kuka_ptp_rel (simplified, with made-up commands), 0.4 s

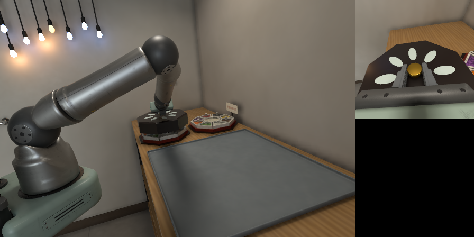R joints 55 66 67 111 5 -2 103, 660 72 964, 63 61 -47, 70 -72 0, 31. Torso joints 538. Camera -183 -610 1208, 80 54 -26, 53 -84 -12

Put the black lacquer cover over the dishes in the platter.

PTP_REL {A1 -0.83, A2 3.06, A3 -1.63, A4 -0.49, A5 -0.95, A6 -1.22, A7 -1.65}
GRIP(0.0)
